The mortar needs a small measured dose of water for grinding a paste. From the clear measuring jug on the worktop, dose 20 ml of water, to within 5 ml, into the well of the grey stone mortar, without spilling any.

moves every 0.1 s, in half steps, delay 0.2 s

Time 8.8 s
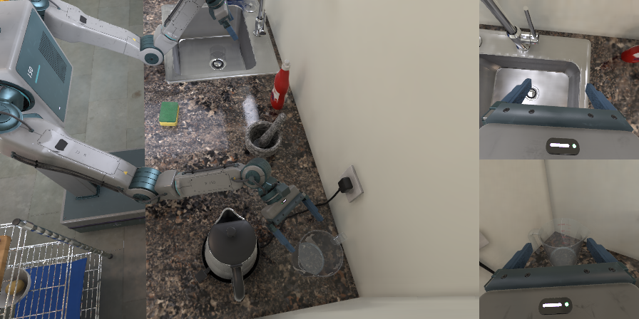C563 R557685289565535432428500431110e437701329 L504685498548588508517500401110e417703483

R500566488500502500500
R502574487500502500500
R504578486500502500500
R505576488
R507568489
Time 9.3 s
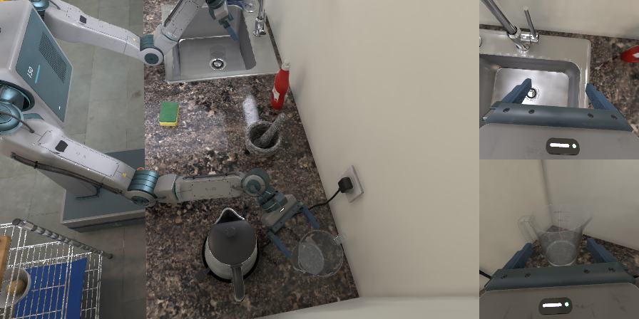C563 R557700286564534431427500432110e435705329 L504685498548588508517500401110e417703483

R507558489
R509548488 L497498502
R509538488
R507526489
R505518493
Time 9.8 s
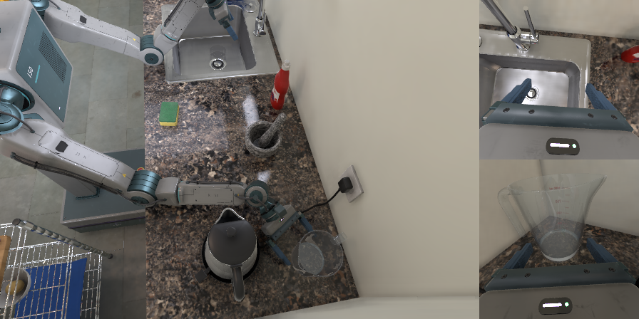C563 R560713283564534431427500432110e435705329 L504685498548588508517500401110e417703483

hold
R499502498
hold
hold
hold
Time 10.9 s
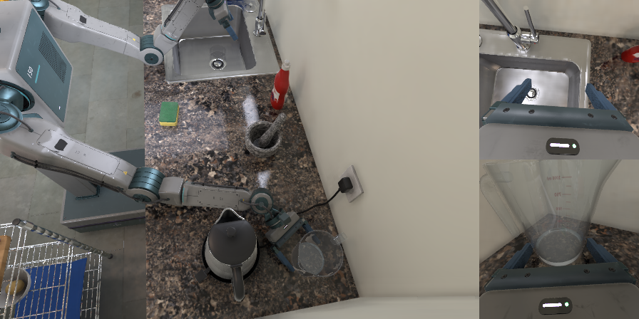C563 R564717279564534431427500432110e439697329 L504685498548588508517500401110e417703483

R507494489
R505496493
hold
hold
R494494501
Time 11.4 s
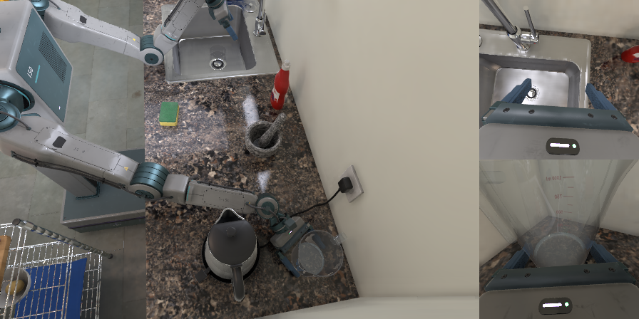C563 R567717276564534431427500432110e443689329 L504685498548588508517500401110e417703483

hold
hold
hold
hold
hold
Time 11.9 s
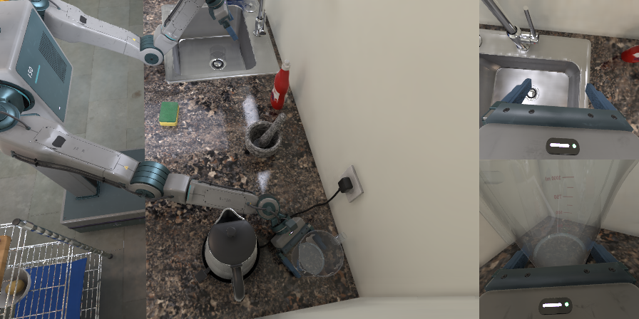C563 R567717276564534431427500432110e443689329 L504685498548588508517500401110e417703483

R492492502
hold
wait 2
R492496502500500500460
R492496502500500500460
R494494501500500500460
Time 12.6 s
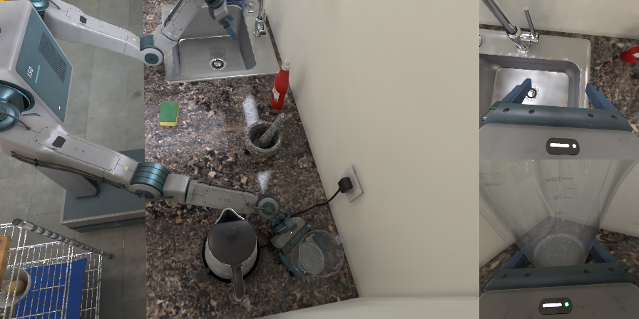C563 R567717276564534431427500432110e442690329 L504685498548588508517500401110e417703483

R494494501500500500460
R494494501500500500490
R494494501500500500490
R494494501500500500490
hold
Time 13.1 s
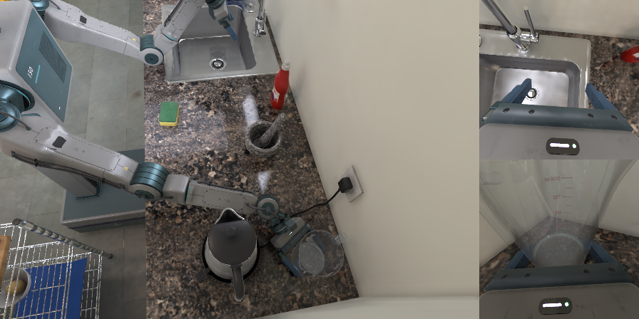C563 R567717276564535431427500432106e442690329 L504685498548588508517500401110e417703483

hold
hold
hold
hold
R495490503 L497494502
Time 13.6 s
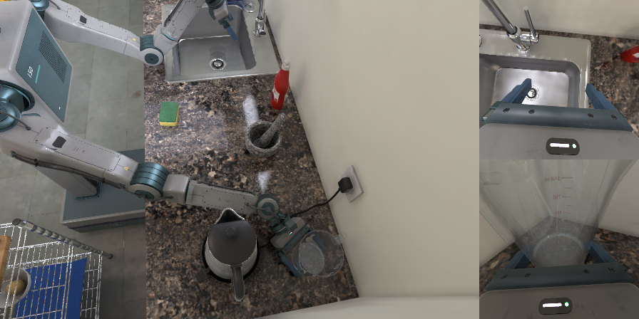C563 R567717276564535431427500432106e442690329 L504685498548588508517500401110e417703483

R495480503e505474504 L497482502e500484500
R495462503e505458504 L497466502e500466500
R493440504e504446502 L497448502e503450501
R490426503e501444502 L494434501e504440500
R490426503e501444502 L494432501e504438500
R492434502e504440502 L497438502e503442501
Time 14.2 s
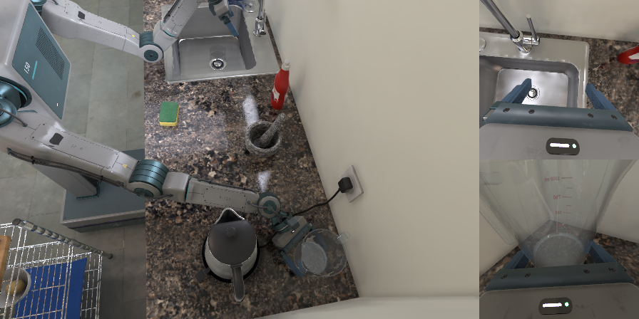C563 R567710276564535431427500432106e442683329 L504678497548588508517500401110e417696483

R494440501e504440502 L498444501e503444501
R494444501e505440504 L499450503e500448500
R494442501e504440502 L497448502e500448500
R492442502e504440502 L495448503e500448500
R492444502499500498500e505438504 L495450503e498450501
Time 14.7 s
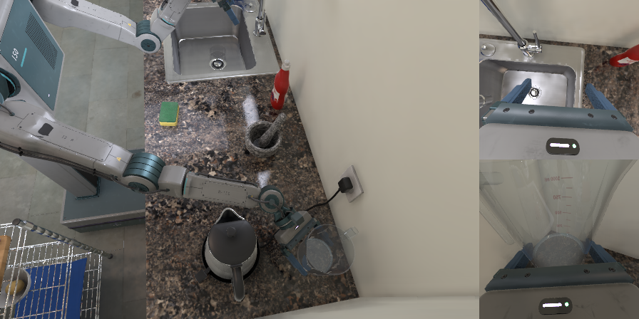C563 R567698276564535431427500432106e442672329 L504666497547588508517500401110e417684483

R493456504e506440506 L497462502e496458500
R493474504 L497478502
hold
hold
hold
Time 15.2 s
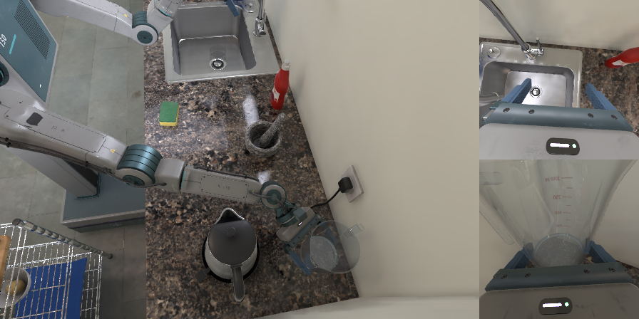C563 R567691276564534431427500432106e442664329 L504659497548588508517500401110e416677483

hold
hold
R490490503
R488490511501498497500
R483490523504496495500
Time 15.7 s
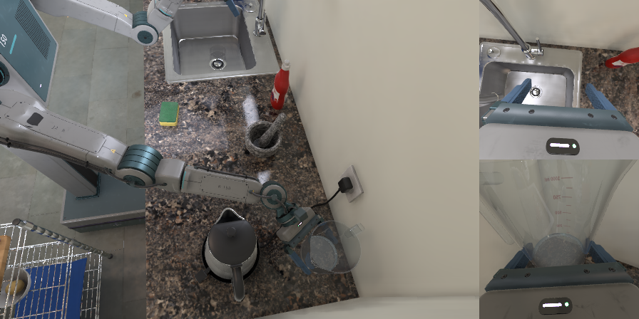C563 R567691276564534431427500432106e442664329 L504659497548588508517500401110e417677483

R477490536507492492500
R473486545508488491500
R467486555509486488500
R463484565511484487500
R458484577514480485500
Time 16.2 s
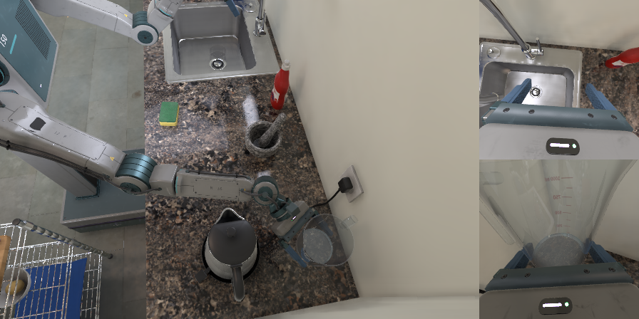C563 R563690283570534437431507428106e434678327 L504659497547588508517500401110e417677483

R454482586515478482500
R451480597517476481500
R449478605519474480500
R449476612520472482500
R450474618521470484500
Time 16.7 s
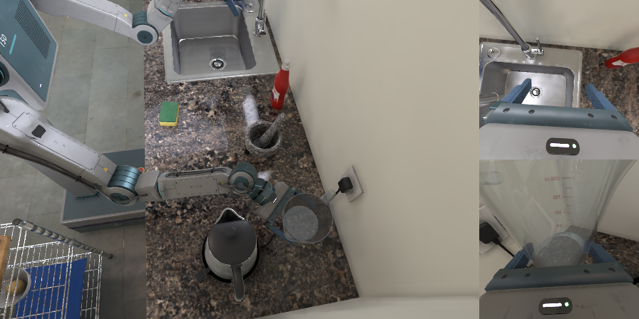C563 R554687301583532453446524420106e421695326 L504659497547588508517500401110e417677483

R455472622522468485500
R458470625520468486500
R461468626519468489500
R461468626518468492500
R465466628519466494500
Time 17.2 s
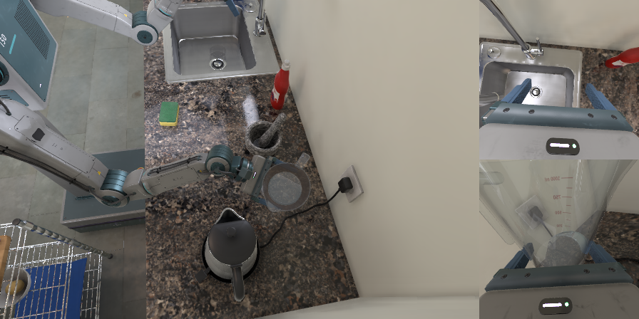C563 R545682327594528478468541415106e411705329 L504659497548588508517500401110e417677483

R466466627518466495500
R469464628518466495500
R469466628519466496500
R468470631520466498500
R468474631520466498500
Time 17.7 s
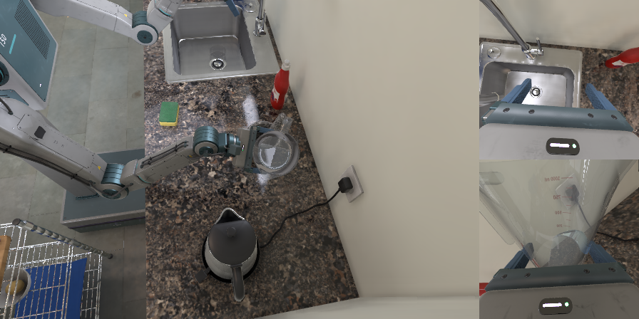C563 R538676354597525505490553416106e408709338 L504659498548588508517500401110e417677483

R467480632520466498500
R466486630522468499500
R465496628525468500500
R465504624526470501500
R466512614526472501500
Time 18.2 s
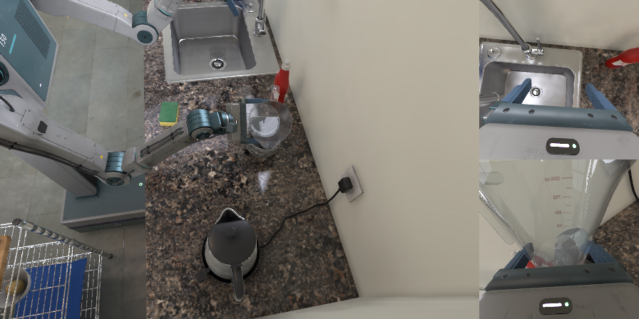C563 R531673381592522532510566425106e406711351 L504659498548588508517500401110e417677483

R467520604527474503500
R471528590527478503500
R472534580525482504500
R475534569524484505500
R476530562521486504500
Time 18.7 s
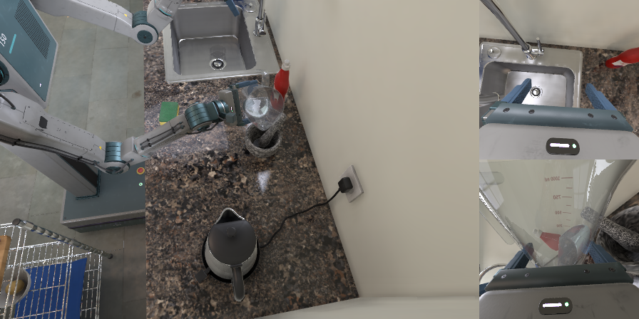C563 R525678401585516550520578441106e401714360 L504659498548588508517500401110e417677483

R478528554518486504500
R479524549515488503500
R482520540515490503500
R483518535513492502500
R486512528510492501500
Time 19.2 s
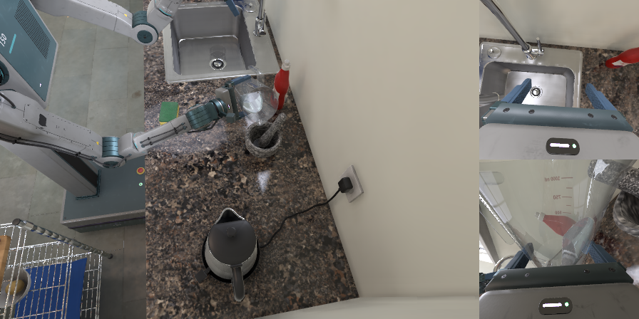C563 R520685415579510561523587456106e395716367 L504659498548588508517500401110e417677483

R490508522507494501500
R492504514
hold
R497496502
hold
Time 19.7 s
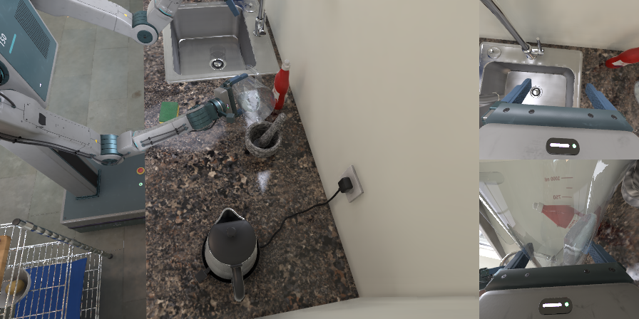C563 R519688420576508564523589462106e393716369 L504659498548588508517500401110e417677483

hold
hold
hold
R501496497
hold
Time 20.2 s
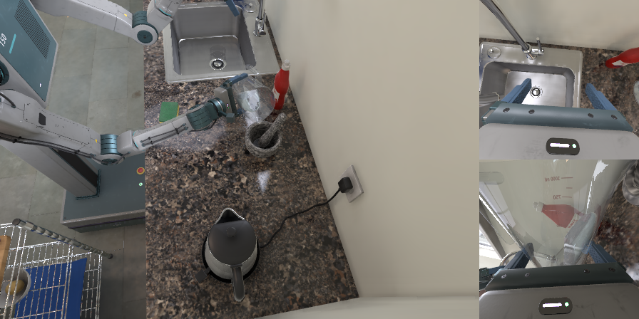C563 R519688420576508564523589462106e393716369 L504659498548588508517500401110e417677483

R501498497
hold
hold
hold
hold
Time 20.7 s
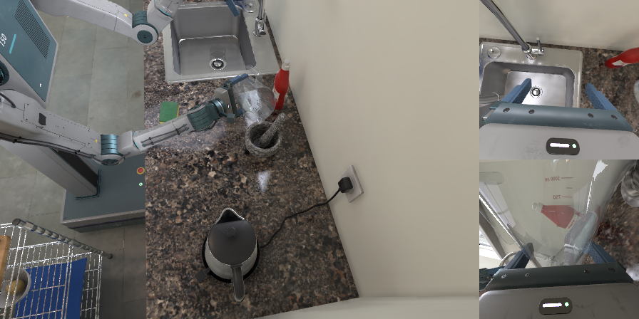C563 R519688419576508564523589462106e394716369 L504659498548588508517500401110e417677483

hold
hold
hold
hold
R496490498505500501500
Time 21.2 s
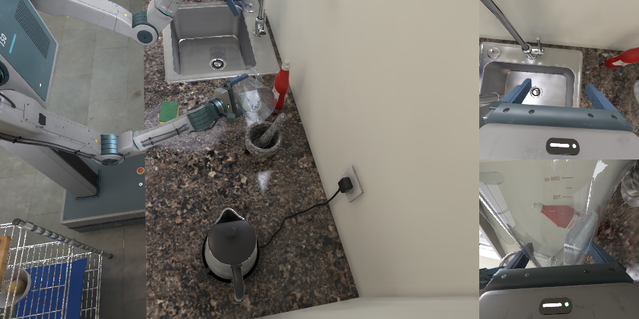C563 R519688419576508564523589462106e394716369 L504659498548588508517500401110e417677483

R498484497511500503500
R498480497514500504500
R498480497514500504500
R498480497514500504500
R498482497512500505500
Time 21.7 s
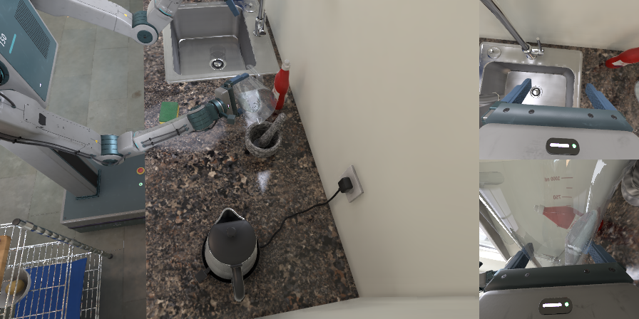C563 R519686419576505565521592468106e394716368 L504659498548588508517500401110e417677483

R498484497511500503500
R498486497508500502500
R497488499507500501500
R497490499
R497492499503500501500
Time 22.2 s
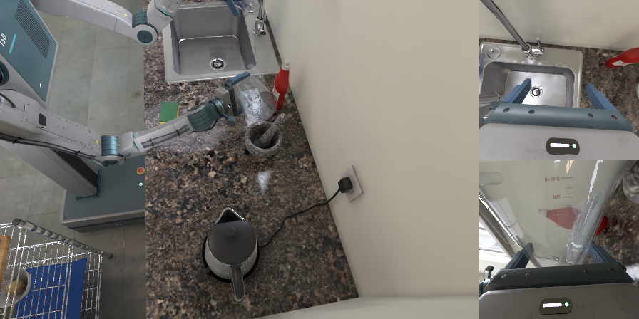C563 R520684418576502565518595476106e394716368 L504659498548588508517500401110e417677483

hold
hold
R497496499
hold
hold
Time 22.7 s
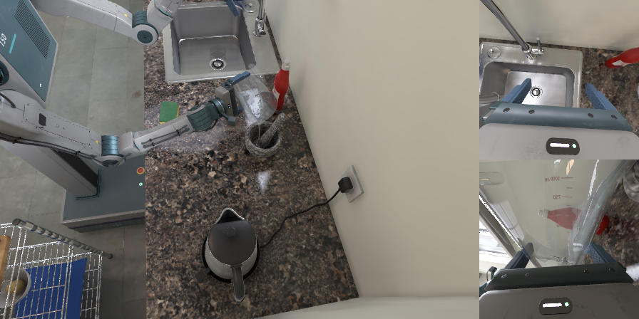C563 R520683418576502565518596477106e395716368 L504659498548588508517500401110e417677483

hold
hold
hold
hold
hold
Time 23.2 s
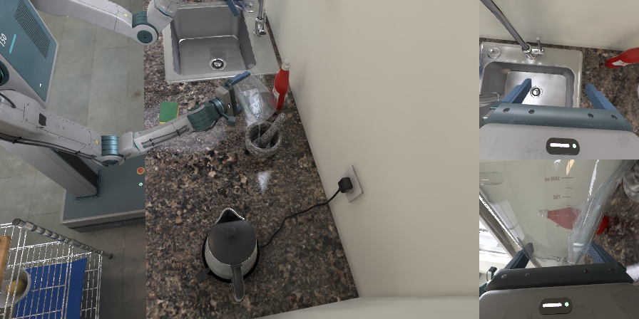C563 R520684418576502565518596477106e395716368 L504659498548588508517500401110e417677483

hold
R497504502491500496500
R495514503482500492500
R496522505476500491500
R496522505476500491500
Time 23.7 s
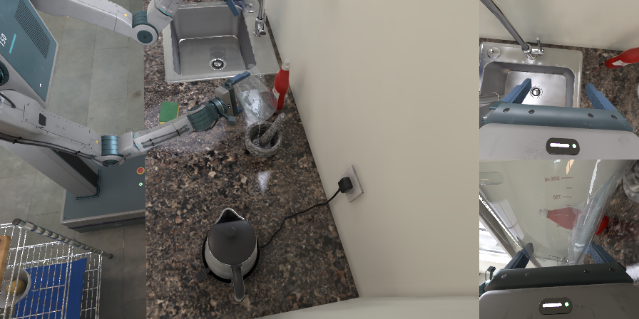C563 R519685419576503565519594473106e394716368 L504659498548588508517500401110e417677483

R497514502483500494500
hold
hold
hold
hold
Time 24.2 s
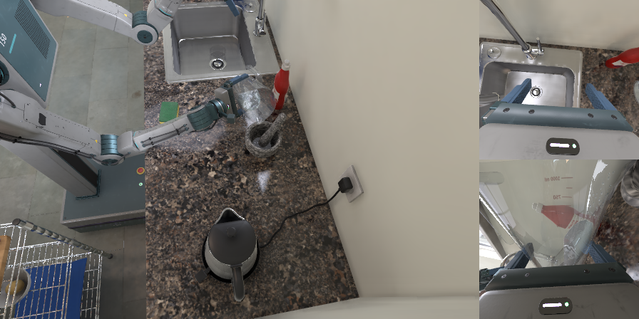C563 R519688419576507564523590462106e394716369 L504659498548588508517500401110e417677483

hold
R497494499499500498500
hold
hold
R497496499
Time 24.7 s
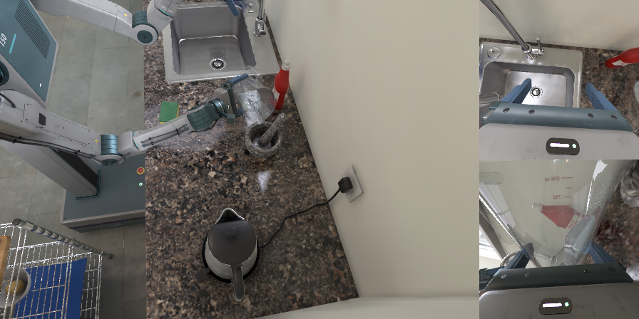C563 R519688419576507564523590462106e394716369 L504659498548588508517500401110e417677483

hold
hold
hold
hold
hold
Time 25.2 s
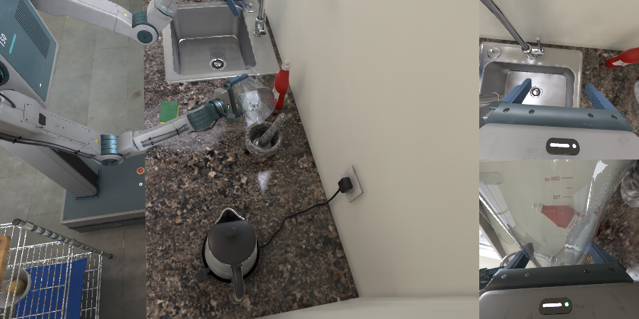C563 R519688419576507564523589462106e394716369 L504659498548588508517500401110e417677483

hold
hold
hold
hold
hold
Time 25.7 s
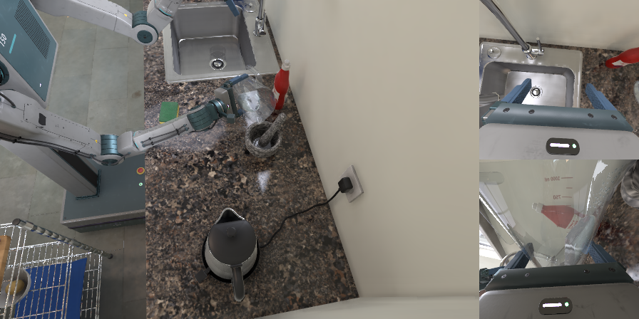C563 R519688419576507564523590462106e394716369 L504659498548588508517500401110e417677483

hold
hold
hold
hold
hold
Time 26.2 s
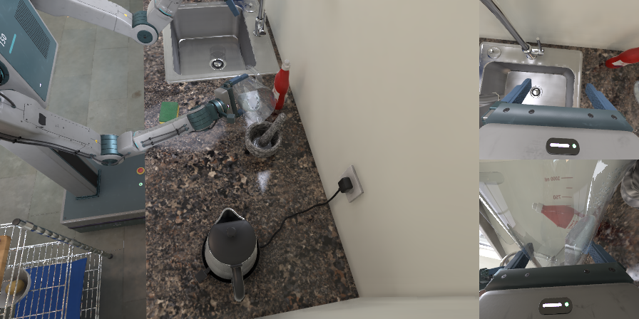C563 R519688419576507564523590462106e394716369 L504659498548588508517500401110e417677483

hold
R497490499505500501500
R497484499509500504500
R498480497514500504500
R498480497514500504500
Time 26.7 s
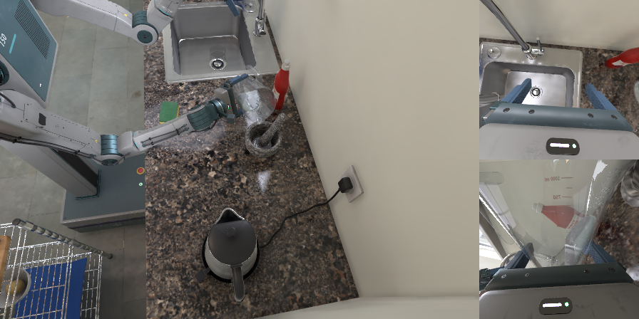C563 R519688419576507564522591464106e394716369 L504659498548588508517500401110e417677483

R498482497514500504500
R498482497512500505500
R498484497511500503500
R498486497508500502500
R499488498507500501500
